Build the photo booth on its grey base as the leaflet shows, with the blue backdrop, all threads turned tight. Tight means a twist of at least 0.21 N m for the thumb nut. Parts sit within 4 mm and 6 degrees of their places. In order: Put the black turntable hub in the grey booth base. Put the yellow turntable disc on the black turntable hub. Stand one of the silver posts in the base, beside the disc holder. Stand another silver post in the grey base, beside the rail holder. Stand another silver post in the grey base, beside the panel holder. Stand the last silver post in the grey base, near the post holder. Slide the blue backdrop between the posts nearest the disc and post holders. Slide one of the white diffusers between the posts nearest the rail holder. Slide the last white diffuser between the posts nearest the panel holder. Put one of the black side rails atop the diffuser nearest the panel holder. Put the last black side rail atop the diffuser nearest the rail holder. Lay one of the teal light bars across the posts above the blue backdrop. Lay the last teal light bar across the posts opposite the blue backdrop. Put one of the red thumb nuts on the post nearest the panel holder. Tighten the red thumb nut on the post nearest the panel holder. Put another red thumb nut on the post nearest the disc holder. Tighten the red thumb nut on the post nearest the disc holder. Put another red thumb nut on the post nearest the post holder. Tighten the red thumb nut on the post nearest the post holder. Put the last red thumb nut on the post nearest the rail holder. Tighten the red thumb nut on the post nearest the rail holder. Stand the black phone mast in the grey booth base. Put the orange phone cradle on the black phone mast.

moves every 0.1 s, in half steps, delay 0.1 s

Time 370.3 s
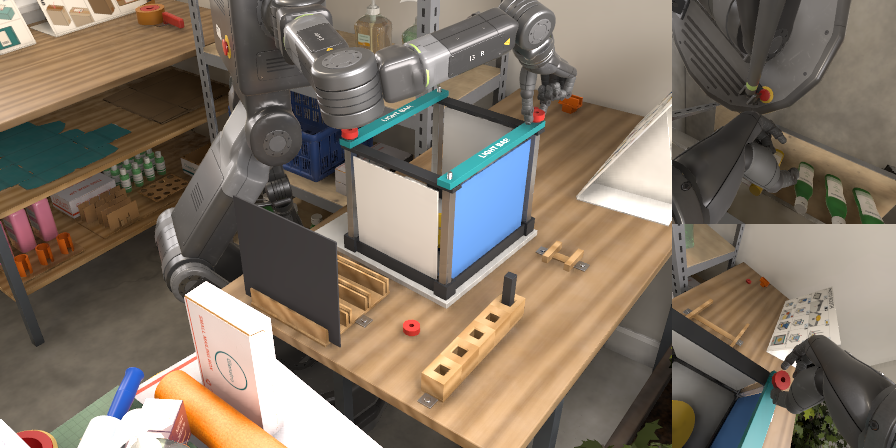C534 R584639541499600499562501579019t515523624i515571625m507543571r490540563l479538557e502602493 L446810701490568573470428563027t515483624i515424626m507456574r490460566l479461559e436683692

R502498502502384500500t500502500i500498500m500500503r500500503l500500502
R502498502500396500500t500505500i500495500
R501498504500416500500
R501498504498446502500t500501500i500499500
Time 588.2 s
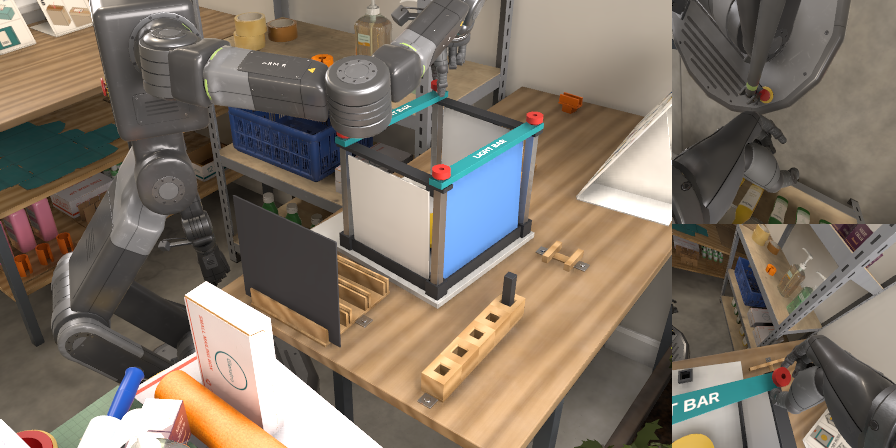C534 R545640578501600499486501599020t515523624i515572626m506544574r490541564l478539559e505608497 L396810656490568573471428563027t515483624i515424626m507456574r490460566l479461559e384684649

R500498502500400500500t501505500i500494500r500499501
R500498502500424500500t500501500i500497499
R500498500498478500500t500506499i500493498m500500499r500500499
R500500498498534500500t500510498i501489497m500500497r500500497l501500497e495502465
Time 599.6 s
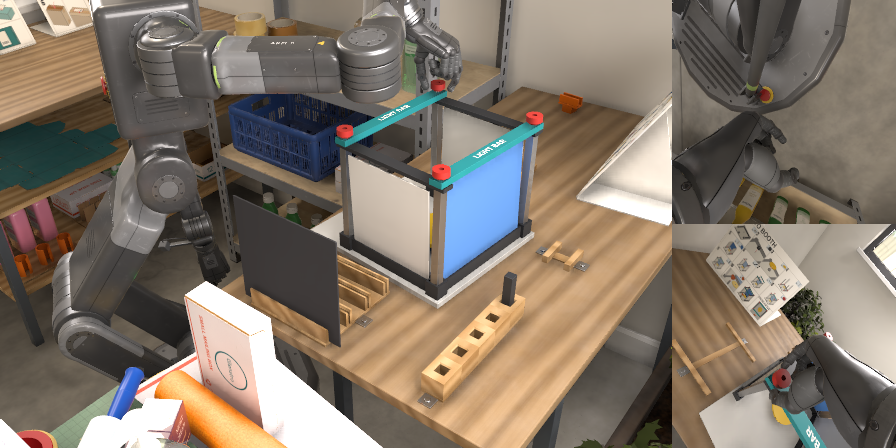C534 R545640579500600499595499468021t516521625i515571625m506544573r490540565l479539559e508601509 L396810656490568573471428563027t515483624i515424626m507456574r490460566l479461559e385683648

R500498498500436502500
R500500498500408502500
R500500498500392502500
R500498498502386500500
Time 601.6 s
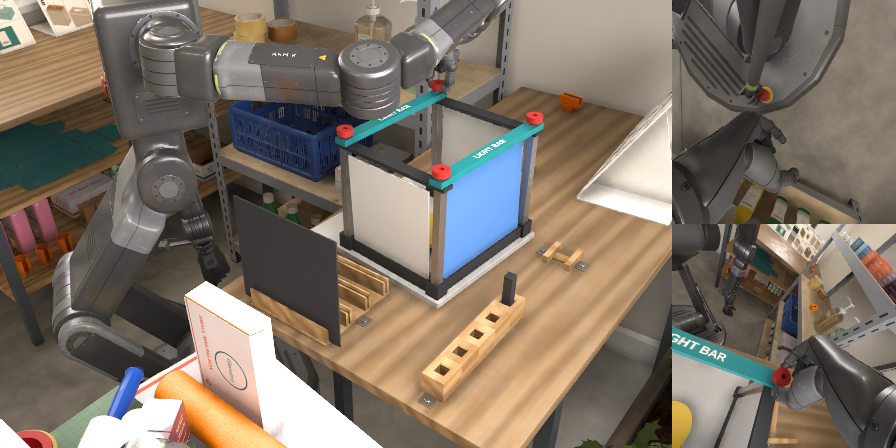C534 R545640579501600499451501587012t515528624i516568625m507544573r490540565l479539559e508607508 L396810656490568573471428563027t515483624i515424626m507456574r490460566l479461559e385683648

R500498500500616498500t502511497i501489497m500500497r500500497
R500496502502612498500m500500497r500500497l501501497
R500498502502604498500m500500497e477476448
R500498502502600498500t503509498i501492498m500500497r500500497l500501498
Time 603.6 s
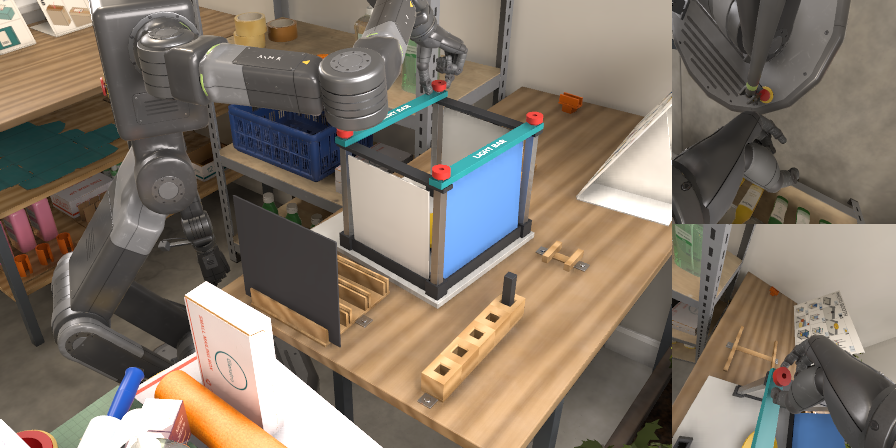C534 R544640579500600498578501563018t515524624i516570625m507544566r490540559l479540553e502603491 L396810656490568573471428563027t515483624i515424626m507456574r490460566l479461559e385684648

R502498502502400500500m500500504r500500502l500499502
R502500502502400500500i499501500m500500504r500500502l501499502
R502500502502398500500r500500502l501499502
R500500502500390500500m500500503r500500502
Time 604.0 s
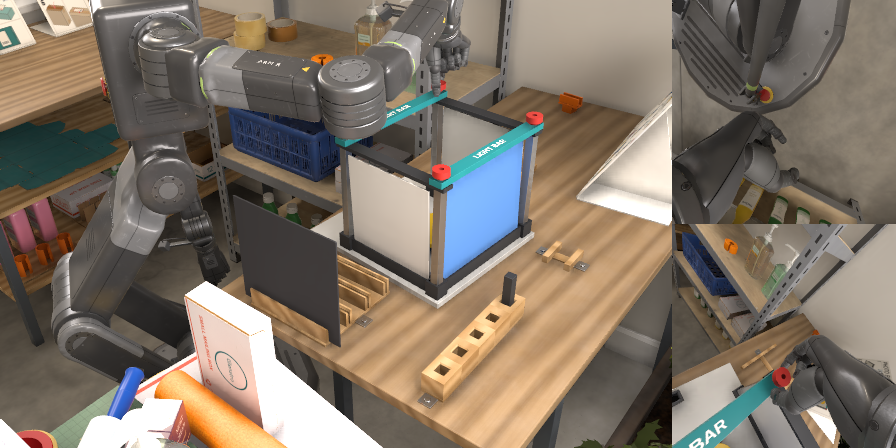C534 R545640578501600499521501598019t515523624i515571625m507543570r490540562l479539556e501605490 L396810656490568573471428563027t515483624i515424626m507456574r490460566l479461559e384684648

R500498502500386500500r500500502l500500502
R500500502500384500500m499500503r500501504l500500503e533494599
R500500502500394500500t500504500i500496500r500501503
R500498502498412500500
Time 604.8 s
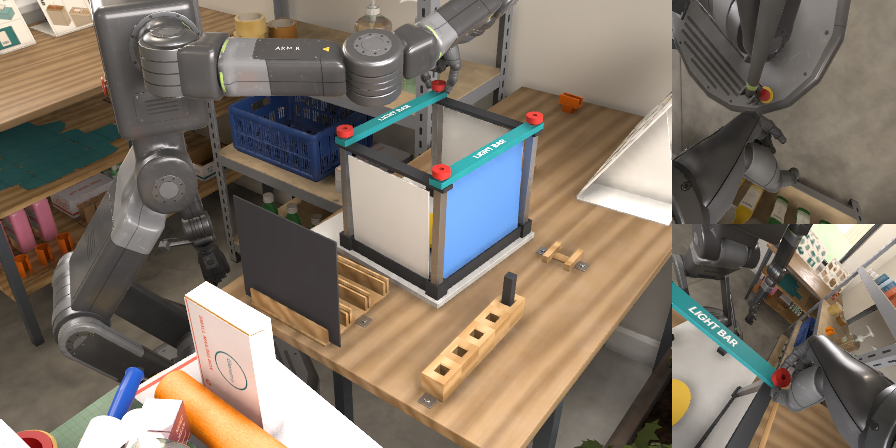C534 R545640579500600501422500563015t515526624i515568625m506543574r490540566l479539559e510606517 L396810656490568573471428563027t515483624i515424626m507456574r490460566l479461559e385683648

Rt500505499i501494499
Rt501506499i501494499m500500497r500500497l501500497
R498498500500504500500i501493499m500500497r500500497l500500497
R498498500500516500500t500507499m500500497
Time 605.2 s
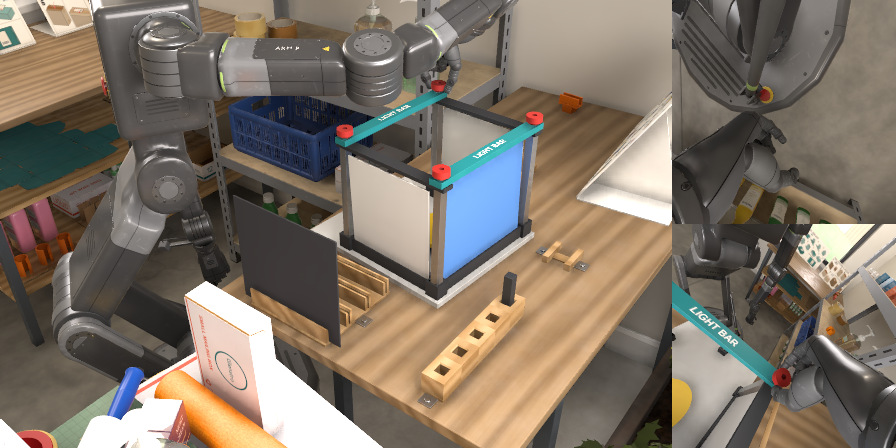C534 R545640579500600500422500563013t515527624i516567625m506543570r490540562l479539556e510605518 L396810656490568573471428563027t515483624i515424626m507456574r490460566l479461559e385683648

R500498500500540500500t500508498i500492498m500500497r500500497l500501498
R500500500498574498500t501509498m500500497l500501498e484510421
R500498498500602498500m500500497r500501497
R500498498502616498500t502510498i501491498m500500497l500501498e468496391
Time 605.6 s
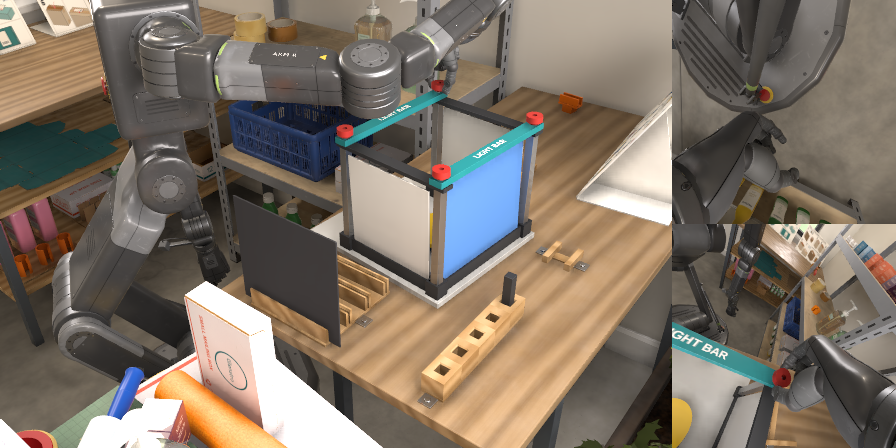C534 R545640579501600499448501586012t514527624i515566625m506543566r491540559l479540553e508607510 L396810656490568573471428563027t515483624i515424626m507456574r490460566l479461559e385683648

R500498498502618500500t503511498i502490498m500501498
R500498500502610500500t503512497i502488497r499501498l500501499
R500498502502604500500t502510497i501488497m500501499l500501499
R500498502502600498500t502509498i501490498m500501499r499501499
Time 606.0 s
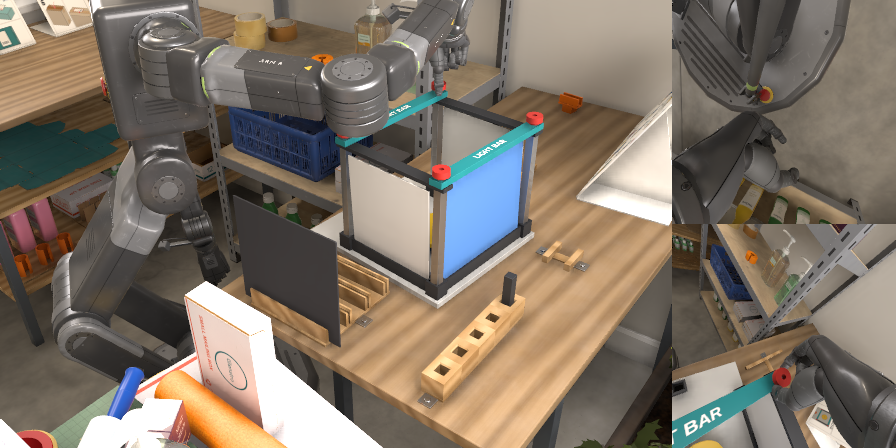C534 R545640579500600499522501598012t515528624i516567625m506544564r490542557l478541551e502605492 L396810656490568573471428563027t515483624i515424626m507456574r490460566l479461559e384684648

R500498502500600498500t502508498i501491498r500502499
R500498502500602500500t502507498i501492498
R500500502500606500500i500493498r500501500
R502500502500612500500t502506499i500494499m500500501r500500501l500500501
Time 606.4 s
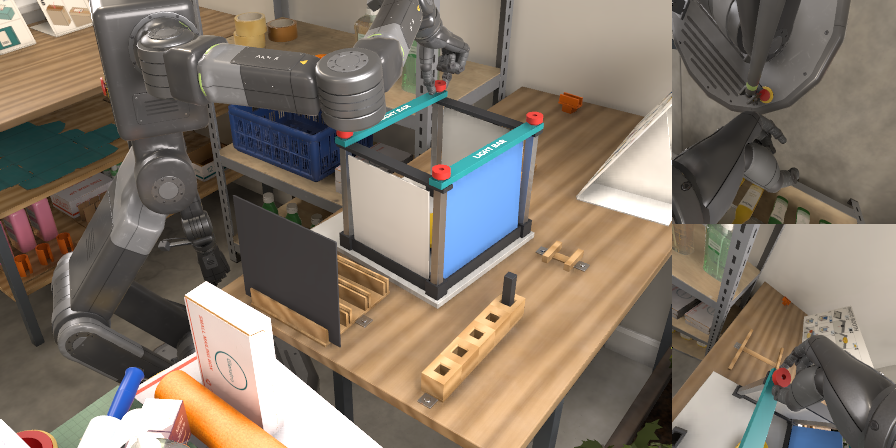C534 R544640579500600499579501562013t515528624i515567625m506545563r490543556l478542551e501602489 L396810656490568573471428563027t515483624i515424626m507456574r490460566l479461559e384684648

R502498502500618500500t503507499i501493499r500499501
R502498502500614500500t502505499i501495499
R500498502498600498500t500501500i500499500m500500499r500500499l500500499
R500498502498566500500t499500500i500501500m500500499r500501499
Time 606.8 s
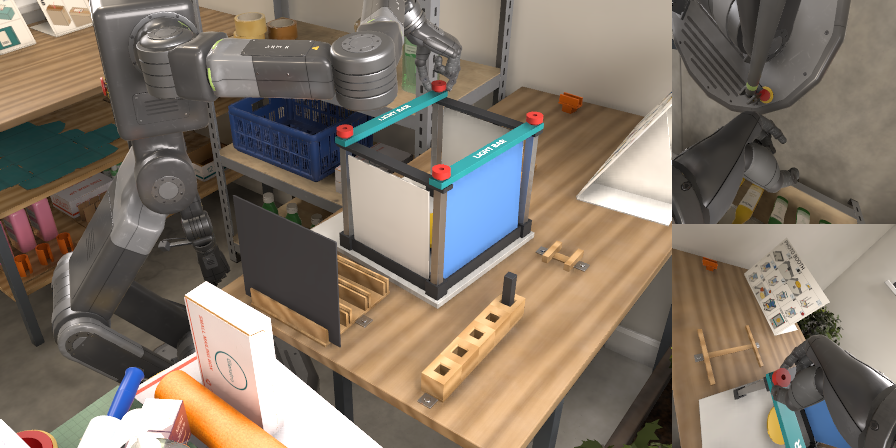C534 R545640579500600500600500490013t515527624i515567626m506545563r490542557l478542551e506600501 L396810656490568573471428563027t515483624i515424626m507456574r490460566l479461559e384684648

R500498500498510500500t500499500i500502500
R500500498498454502500t500498500i500502500
R501500496500412502500t501497500i500503500e478504424
R500500498500394502500
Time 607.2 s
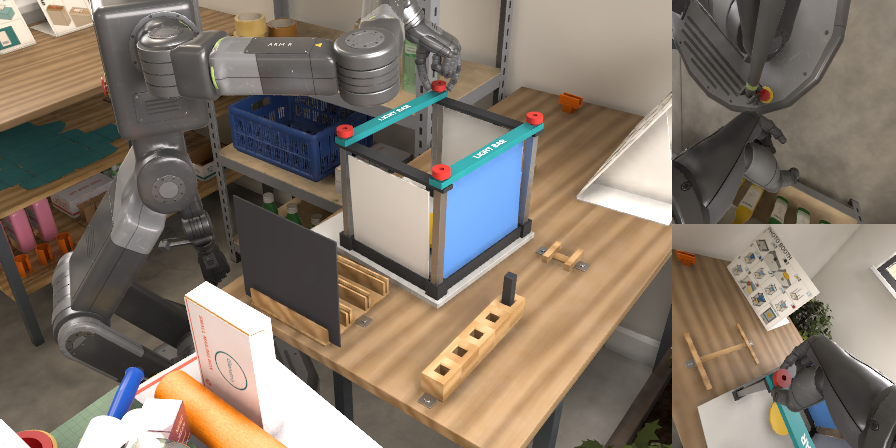C534 R545640579500600499600500492017t515525624i515569626m506545562r490543556l478542550e507600505 L396810656490568573471428563027t515483624i515424626m507456574r490460566l479461559e384684648

R500498498500386500500
R498500500500386500500t500499500m500499505r500500503l501499503e471512434
R500500500502392500500m500499507r500500504
R502500502502396500500
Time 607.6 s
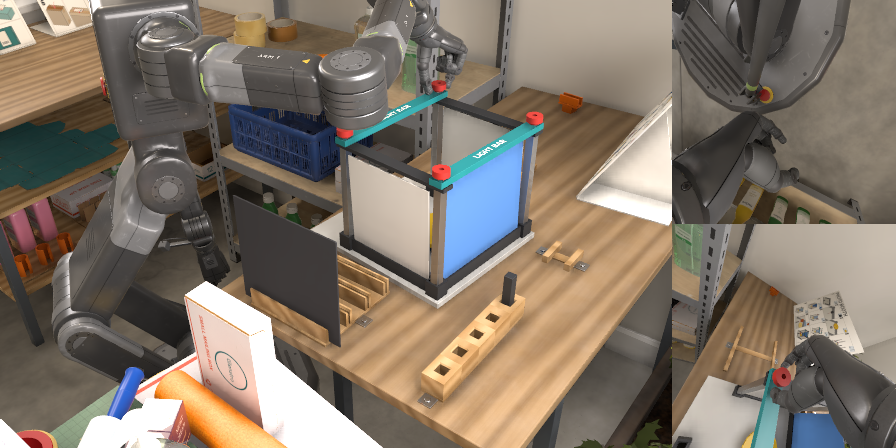C534 R544640578501600498578501563019t515524624i515571626m506544565r490543558l478541552e502602491 L396810656490568573471428563027t515483624i515424626m507456574r490460566l479461559e385683648

R502500502502400500500t500499500r500500502l500500502
R502498502502400502500r500499501
R502500502502396502500l500500502
R502500502502390500500m500500502r500499502l501499503
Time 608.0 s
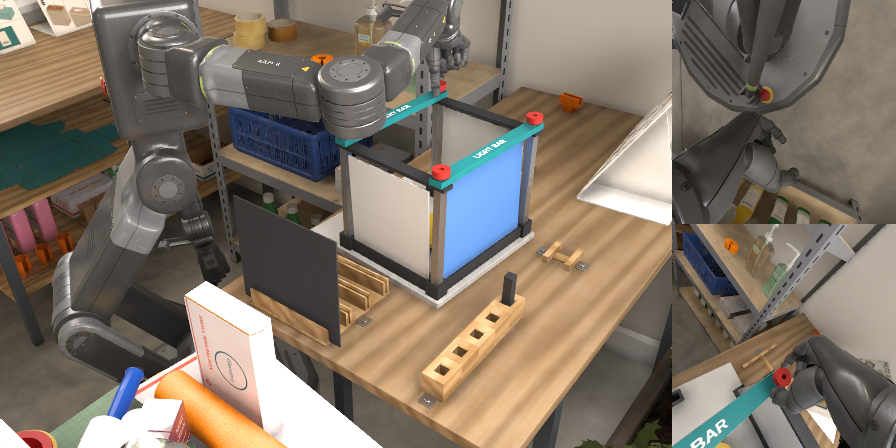C534 R544640578501600499521501598020t515523624i515572626m506544569r490543560l478541555e501605490 L396810656490568573471428563027t515483624i515424626m507456574r490460566l479461559e385683647

R502500502500386500500
R502498502500386500500t500501500i500497500m500500505r500498505l501499504e533494599
R500498502500396500500i500498500
R500498502500412500500t500506499i500494499m500500502r500499502l500500501
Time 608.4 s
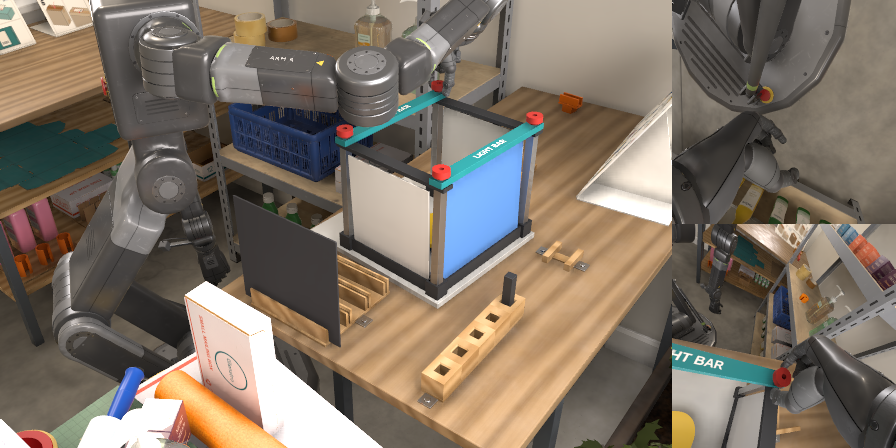C534 R545640579501600501448500585019t515523624i515570626m506543573r490541564l479539559e507608504 L396810656490568573471428563027t515483624i515424626m507456574r490460566l479461559e385683648

R498498502498460500500t500503500i500496500m500500501r500500501l500500501
R498498500498516500500i500496499
R501498496498568498500t500507498i501493498m500500498r500500499l500500499e486502425
R501498496498596500500t500512497i501489497m500500497r500500497l500500497
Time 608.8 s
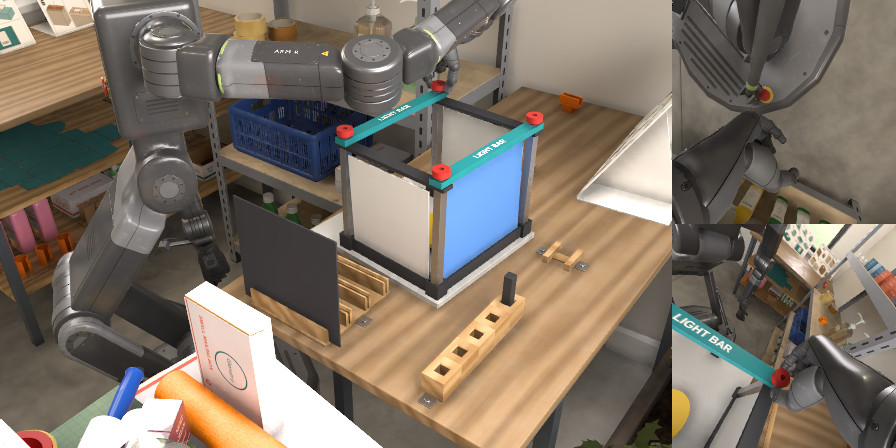C534 R545640579500600500435500576015t515525624i515567625m506543574r490540566l479539560e509607513 L396810656490568573471428563027t515483624i515424626m507456574r490460566l479461559e384684648

R500498498500610500500t501512497m500500497l501500497
R500498500502616500500i501488497m500500497r500500497l501501497
R500498500502612498500t503511498m500500497r500500497
R500498500500606498500m500500497l500500498
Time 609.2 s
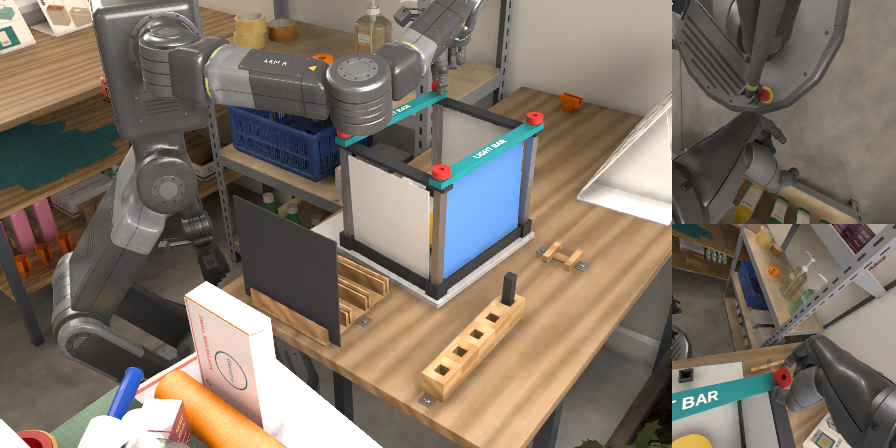C534 R545640579500600499502501600012t514527624i515566625m506543570r490540562l479540556e504607495 L396810656490568573471428563027t515483624i515424626m507456574r490460566l479461559e385683648

R500498500500602498500m500500497r500500497l500500498e484472468
R500498502500602498500t506508498i501491498m500500497l500500498e494480487
R500498502500484500500t511507499i501493499m500500497r500501497l500501498
Rm500500497l500501498
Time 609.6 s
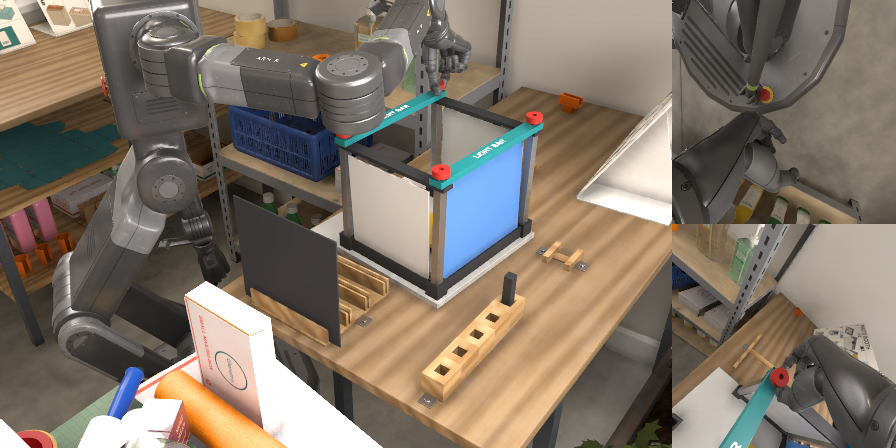C534 R545640578501600498563501577010t508529623i515564625m506543566r491540559l479540554e501603488 L396810656490568573471428563027t515483624i515424626m507456574r490460566l479461559e385683648

Rt511507499i501492498l500501498
Rt506507499m500501498r499501499
Rt503508498r499501499l500501499
R498498502t502507499i500493499m500501499r499501499
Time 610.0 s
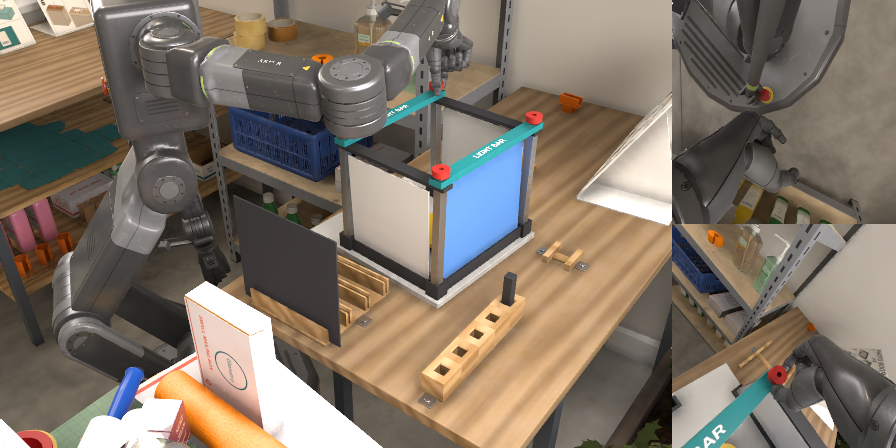C534 R545640578501600499538501593010t516529624i515564625m507544563r490542557l478541551e501604489 L396810656490568573471428563027t515483624i515424626m507456574r490460566l479461559e385683648

R498498502r500501499
Ri501493498r500501500
Rm500500501
hold
Rt502504499i501495499
Rt500501500i500499500m500500499
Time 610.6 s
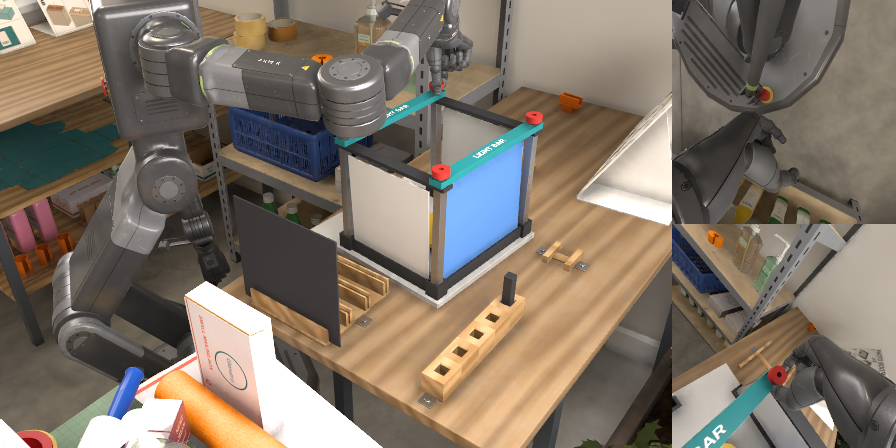C534 R545640578501600499538501592010t515529624i515564625m507545563r490543556l478542551e501604489 L396810656490568573471428563027t515483624i515424626m507456574r490460566l479461559e385683648

Rt500499500i500501500
Rt500498500i500501500
Rt501498500i500502500
Rt501497500i500502500
Rt500494500i500506500m500499503r500499502l500499501
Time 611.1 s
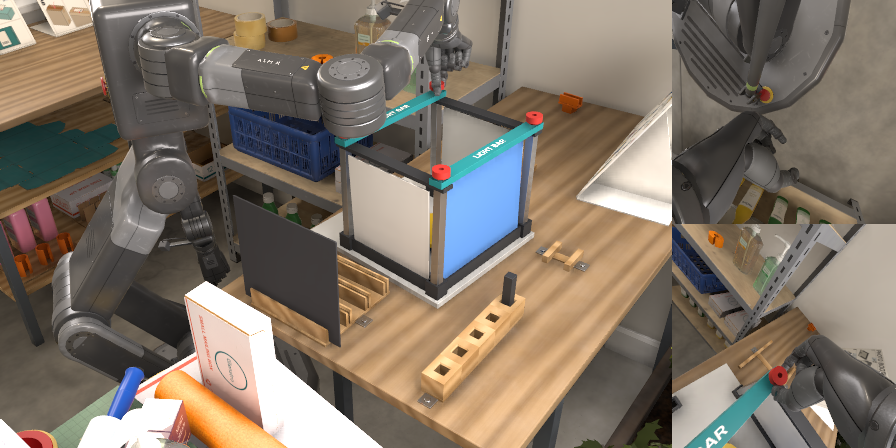C534 R545640578500600499538501593014t515527624i515567626m507545562r490543556l478542551e501604489 L396810656490568573471428563027t515483624i515424626m507456574r490460566l479461559e385683648

Rt500495500m500499507r500498503l500500503
Ri500503500m500499509r500497504l500499504
Rt500499500r500499506l501497504
Rm500500504l501498505
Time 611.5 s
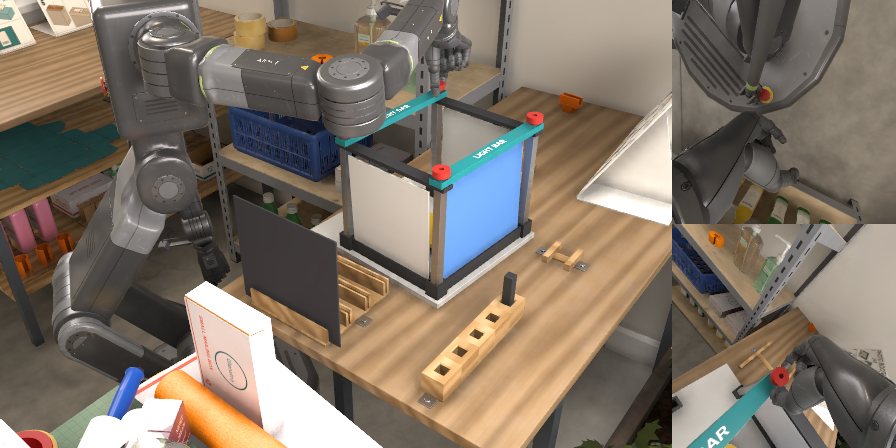C534 R545640578500600499538501593021t515522624i515573626m507543569r490540560l478541554e501604489 L396810656490568573471428563027t515483624i515424626m507456574r490460566l479461559e385683648

Ri500499500r500501503
Rm500500502r500500502
Rr500500502l500500501
hold
R500498502
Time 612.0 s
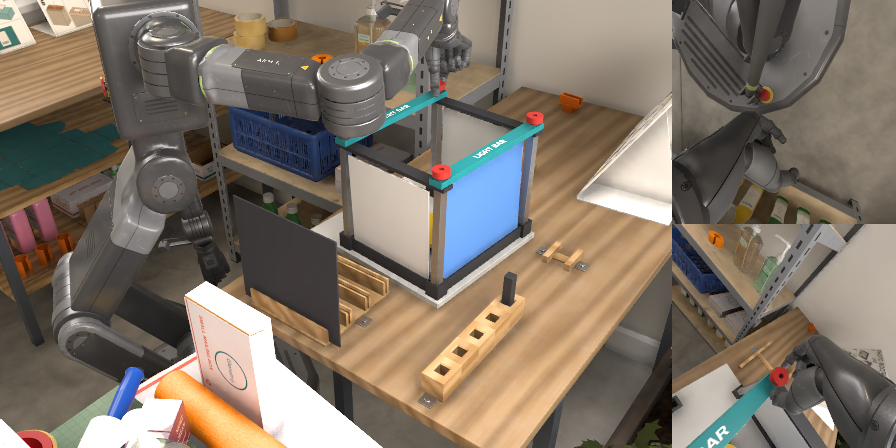C534 R545640578501600499538501593021t515521624i515572626m507543574r490540566l478539559e501604489 L396810656490568573471428563027t515483624i515424626m507456574r490460566l479461559e385683648

R497498504
R493500505502500500500t500501500i500498500
Rt500504499i500495499
Rt500502500i500499500
R500500502
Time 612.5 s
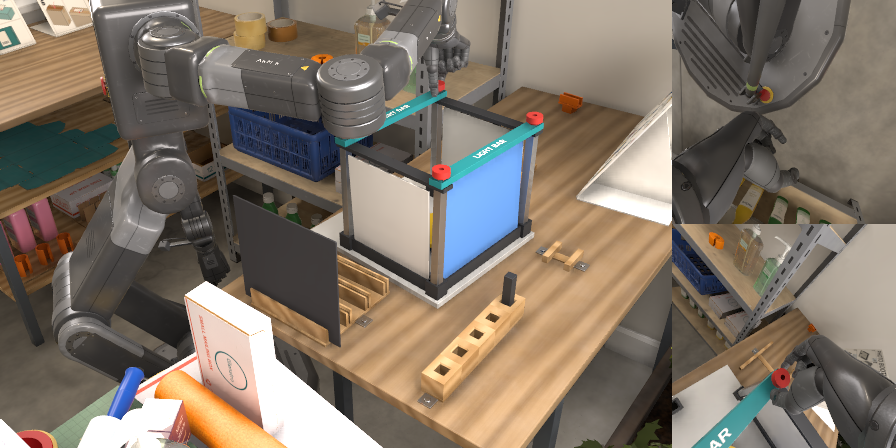C534 R544640579500600500538500592019t515522624i515570625m507543574r490540566l478539559e501605489 L396810656490568573471428563027t515483624i515424626m507456574r490460566l479461559e385683648

hold
R500500502
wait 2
Rt500503500i500495500
Rt500504500i500494500
Rt500504500i500493500
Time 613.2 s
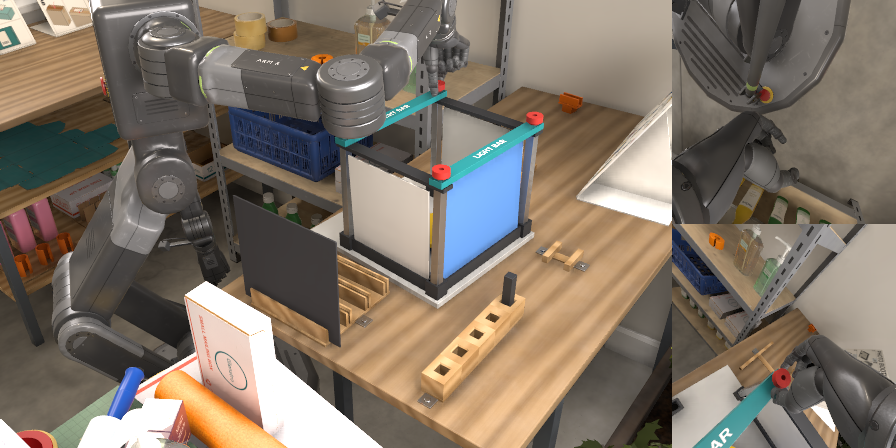C534 R544640579500600500538500593016t515524624i515568626m507543574r490540566l478539559e501605489 L396810656490568573471428563027t515483624i515424626m507456574r490460566l479461559e385683648

Rt500505500i500498499
Rt501509498i501489497r500500499
Rt503523493i504476492m500500497r500500497l501500498
Rt505534486i507465484
Rt504535485i507465483m500500497r500500497l501501497
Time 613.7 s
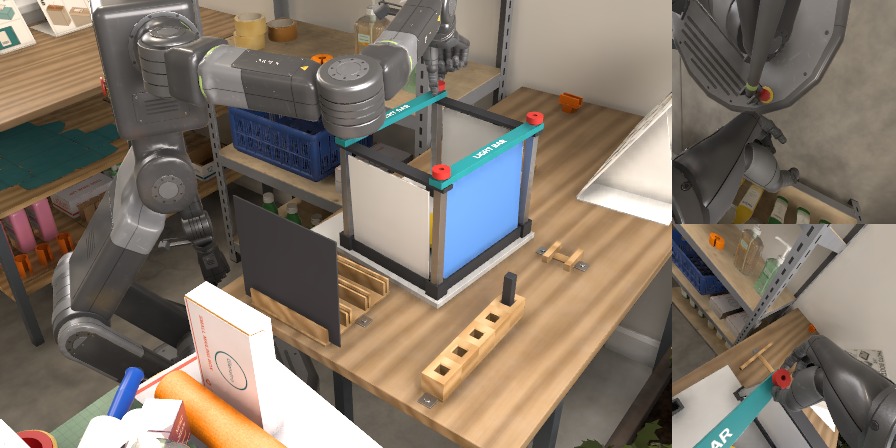C534 R544640579500600499538500593012t515527624i515565625m507543573r490540565l479539559e501605489 L396810656490568573471428563027t515483624i515424626m507456574r490460566l479461559e385683648

Rt504535485i507464483m500500497r500500497
Rm500500497l500500498
Rm500500497r500500497l500500498
Rm500500497l500500498
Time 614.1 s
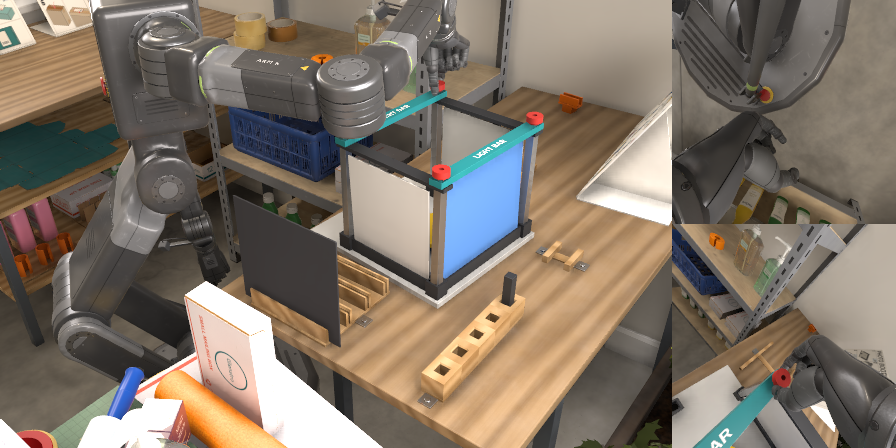C534 R544640579500600500538500593011t515528624i515565625m507543569r490540561l479540555e501605489 L396810656490568573471428563027t515483624i515424626m507456574r490460566l479461559e385683648

hold
Rm500500497r500501497l500501498
hold
hold
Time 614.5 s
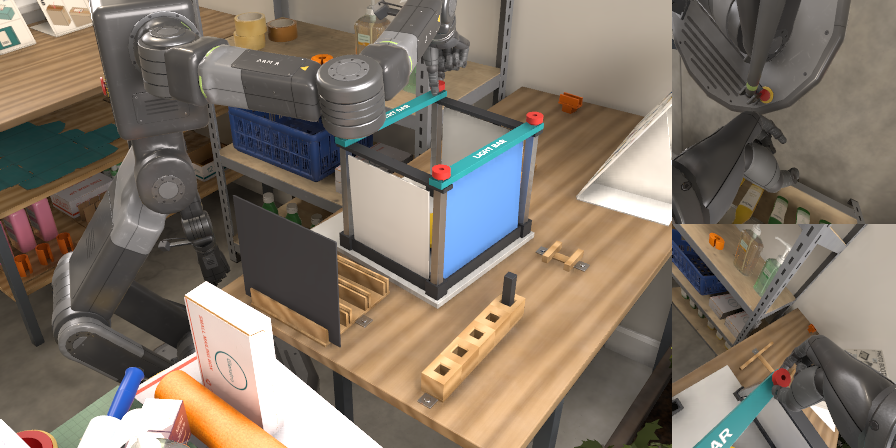C534 R544640579500600500538500593011t515528624i515565625m507543565r490541558l478541553e501605489 L396810656490568573471428563027t515483624i515424626m507456574r490460566l479461559e385683648

Rm500501498r500501499l500501499
R502502502
hold
Rm500501500r499501499
hold
R500502500500502500500
R500502500500510500500
R500502502500522500500
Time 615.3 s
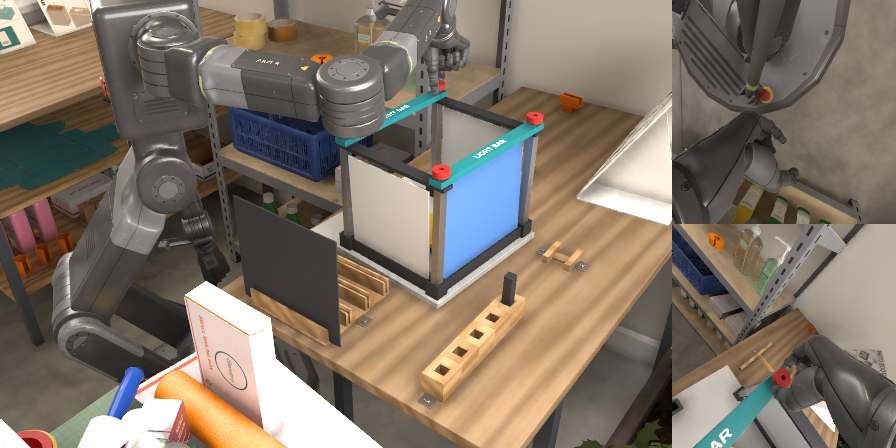C534 R544640579500600500538500592012t515528624i515565625m507545563r490542556l478542551e501605489 L396810656490568573471428563027t515483624i515424626m507456574r490460566l479461559e385683648

R500502502500532500500
R500502502500536500500
R502502500500536500500
R502502502500536500500
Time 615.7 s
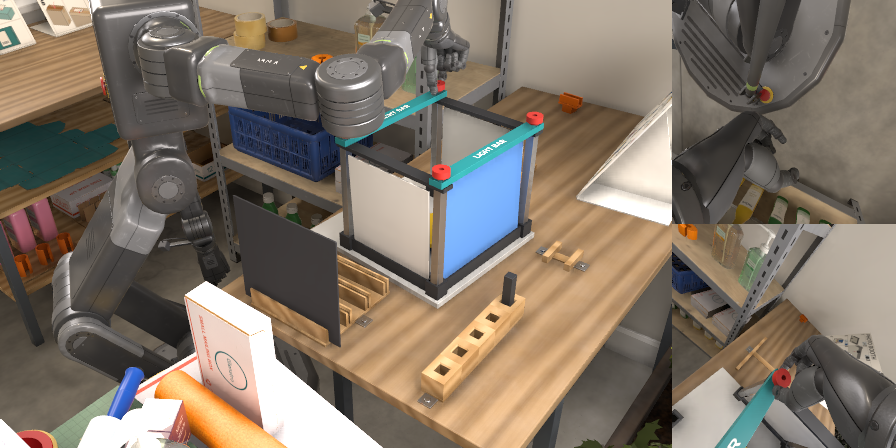C534 R544640579501600500554500584011t514528624i515565626m507545563r490542556l478542551e501604488 L396810656490568573471428563027t515483624i515424626m507456574r490460566l479461559e385683648

R500502502500536500500
R500502502500536500500
R500502502500536500500
R502502500500536500500
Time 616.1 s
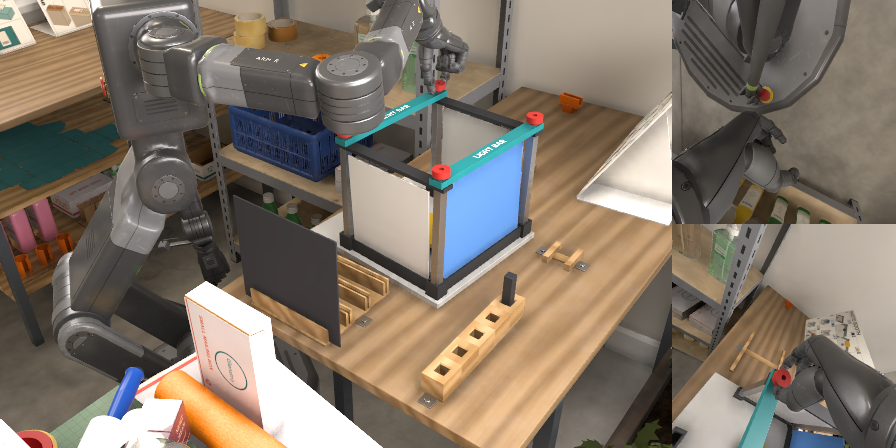C534 R544640579501600500573500569011t513528624i515565626m507545563r490542556l478542551e501603489 L396810656490568573471428563027t515483624i515424626m507456574r490460566l479461559e385683648

R500502500498536500500t507535485r500501500e506488513
R500502502498536500500
R500502502500536500500
R500502502500536500500
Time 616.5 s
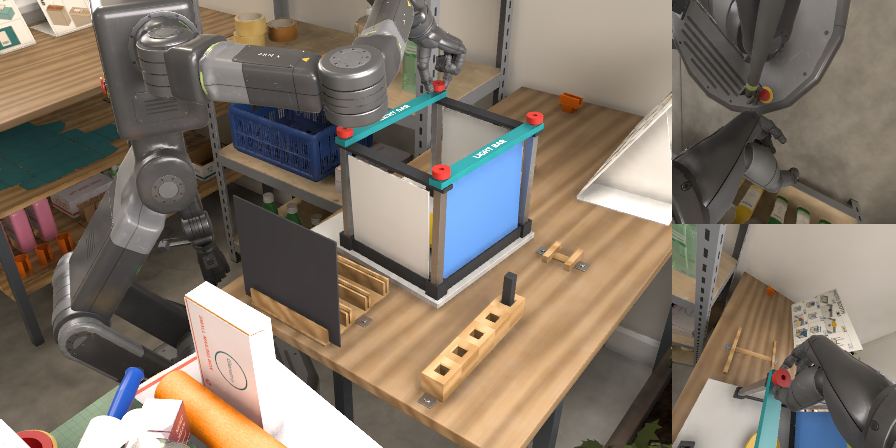C534 R544640579501600499587500549012t514528624i515565626m507545563r490543556l478542551e502601491 L396810656490568573471428563027t515483624i515424626m507456574r490460566l479461559e385683648

R500502502500536500500
R500502502500536500500
R502502502500536500500
R500502502500536500500
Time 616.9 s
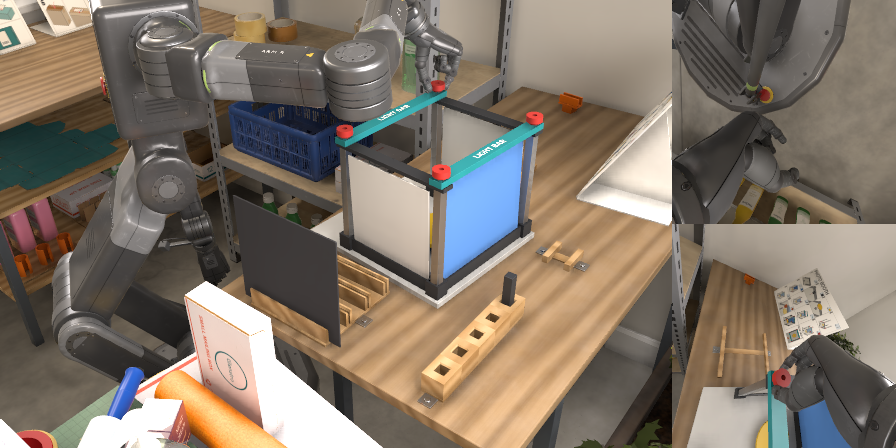C534 R544640579501600500596499527011t514528624i515565626m507545563r490543556l478542551e504601495 L396810656490568573471428563027t515483624i515424626m507456574r490460566l479461559e385683648

R500502502498528500500
hold
hold
R502500498500510502500t505531488i506467486
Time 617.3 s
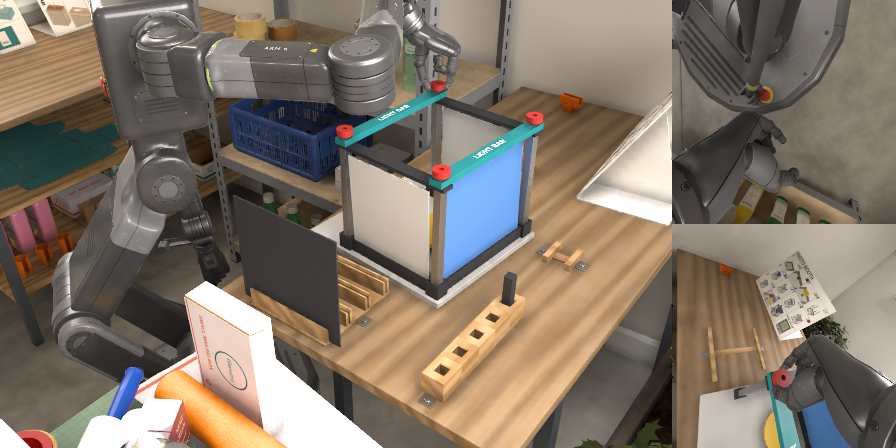C534 R544640579501600499600499510012t515528624i515565626m507545563r490543556l478542551e506601499 L396810656490568573471428563027t515483624i515424626m507456574r490460566l479461559e385683648

R504500497500520502500t502515496i502484496
R504500499500540502500t499500500i501500500e510490532
R502500500500554502500t499500500i501500500
R502500500500556502500t499500500i500500499
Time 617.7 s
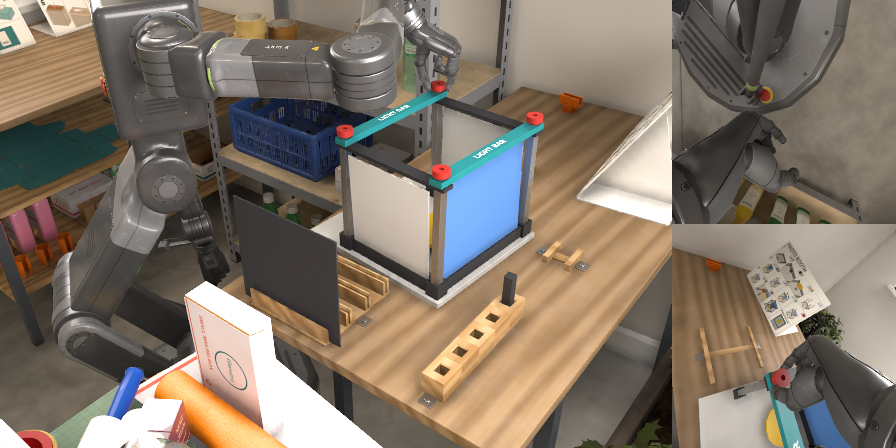C534 R544640579500600499600500497013t515527625i515566626m507545563r490543556l478542551e506600502 L396810656490568573471428563027t515483624i515424626m507456574r490460566l479461559e385683648

R500500500500542500500t500500499i499501499
R500500500500502500500t501498499i500503499
R500500500500460500500t501495500i500506500m500499504r500498503l501498502
R500500498500420500500m499499506r500499503l500499502e481502433
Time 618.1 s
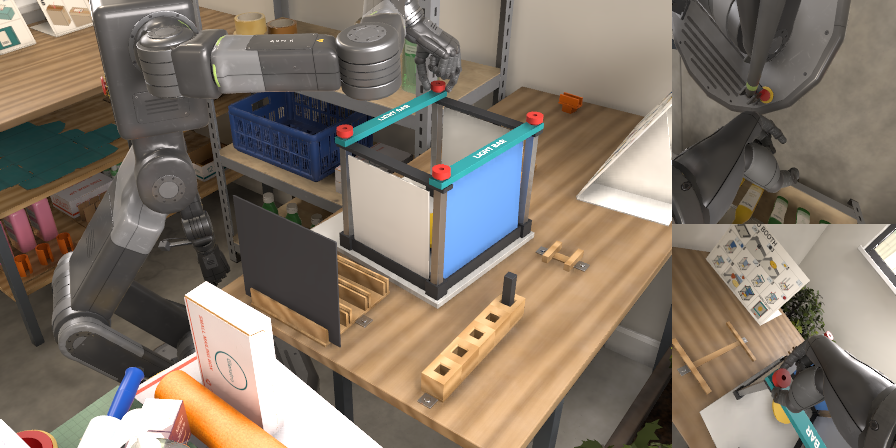C534 R544640579499600500596501472017t514525624i515568625m507545563r490543556l478542551e508599508 L396810656490568573471428563027t515483624i515424626m507456574r490460566l479461559e385683648

R500498498500398500500t501498500i500502500m499500506r500498506l500498505
R500498498502388500500m500500506r500500504
R500498500502386500500t499502500i500499500m500499505r500500504
R502498498502390498500m500500502r500500502l501500502e475512446
